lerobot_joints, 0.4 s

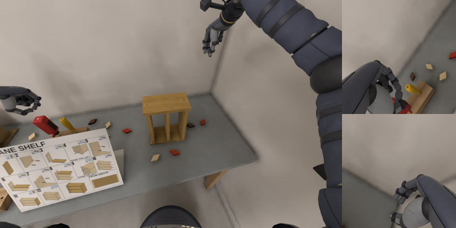R joints 104 28 -78 63 77 -79 26, 701 -169 462, 0 0 -100, 98 18 0, 21, tips 16 29 124, 24 65 125, 6 65 125, -10 40 66, -22 39 59. L joints 124 95 -111 96 94 -67 -9, 469 539 326, 0 1 -100, -99 17 0, 0, tips 17 -39 106, 19 -53 108, 6 -44 72, -10 -41 64, -21 -39 58. Torso joints 780. Base. Head 0 47. Camera 130 -1 671, 68 0 -73, 0 -100 0
{"right_j1.pos": 104.4, "right_j2.pos": 27.7, "right_j3.pos": -78.2, "right_j4.pos": 63.4, "right_j5.pos": 77.0, "right_j6.pos": -78.8, "right_j7.pos": 26.0, "right_grip.pos": 22, "right_thumb_x.pos": 15.5, "right_thumb_y.pos": 29.2, "right_thumb_z.pos": 124.1, "right_index_x.pos": 24.3, "right_index_y.pos": 65.2, "right_index_z.pos": 125.0, "right_middle_x.pos": 6.4, "right_middle_y.pos": 64.7, "right_middle_z.pos": 125.0, "right_ring_x.pos": -9.9, "right_ring_y.pos": 40.2, "right_ring_z.pos": 65.9, "right_little_x.pos": -21.8, "right_little_y.pos": 39.1, "right_little_z.pos": 59.2, "left_j1.pos": 124.3, "left_j2.pos": 94.9, "left_j3.pos": -110.9, "left_j4.pos": 95.6, "left_j5.pos": 93.7, "left_j6.pos": -66.9, "left_j7.pos": -9.1, "left_grip.pos": 0, "left_thumb_x.pos": 17.0, "left_thumb_y.pos": -38.5, "left_thumb_z.pos": 106.2, "left_index_x.pos": 19.0, "left_index_y.pos": -52.8, "left_index_z.pos": 107.8, "left_middle_x.pos": 6.4, "left_middle_y.pos": -43.6, "left_middle_z.pos": 72.4, "left_ring_x.pos": -9.6, "left_ring_y.pos": -40.5, "left_ring_z.pos": 64.5, "left_little_x.pos": -21.4, "left_little_y.pos": -39.0, "left_little_z.pos": 58.1, "t1.pos": 780.0, "forward.pos": 0.0, "left.pos": 0.0, "turn_left.pos": 0.0, "pan.pos": 0.0, "tilt.pos": 47.0}

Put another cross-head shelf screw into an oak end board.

{"right_j1.pos": 104.3, "right_j2.pos": 27.7, "right_j3.pos": -78.2, "right_j4.pos": 63.4, "right_j5.pos": 77.0, "right_j6.pos": -78.8, "right_j7.pos": 26.0, "right_grip.pos": 21, "right_thumb_x.pos": 16.1, "right_thumb_y.pos": 29.7, "right_thumb_z.pos": 124.2, "right_index_x.pos": 24.3, "right_index_y.pos": 65.3, "right_index_z.pos": 125.0, "right_middle_x.pos": 6.4, "right_middle_y.pos": 64.7, "right_middle_z.pos": 125.5, "right_ring_x.pos": -10.0, "right_ring_y.pos": 40.2, "right_ring_z.pos": 66.0, "right_little_x.pos": -21.4, "right_little_y.pos": 39.8, "right_little_z.pos": 58.3, "left_j1.pos": 121.2, "left_j2.pos": 99.7, "left_j3.pos": -108.2, "left_j4.pos": 89.8, "left_j5.pos": 86.0, "left_j6.pos": -65.5, "left_j7.pos": -2.3, "left_grip.pos": 6, "left_thumb_x.pos": 18.0, "left_thumb_y.pos": -31.5, "left_thumb_z.pos": 106.2, "left_index_x.pos": 18.0, "left_index_y.pos": -62.8, "left_index_z.pos": 107.8, "left_middle_x.pos": 6.3, "left_middle_y.pos": -43.5, "left_middle_z.pos": 74.2, "left_ring_x.pos": -9.6, "left_ring_y.pos": -40.6, "left_ring_z.pos": 66.5, "left_little_x.pos": -21.4, "left_little_y.pos": -39.0, "left_little_z.pos": 60.1, "t1.pos": 780.0, "forward.pos": 0.0, "left.pos": 0.0, "turn_left.pos": 0.0, "pan.pos": -0.1, "tilt.pos": 47.1}
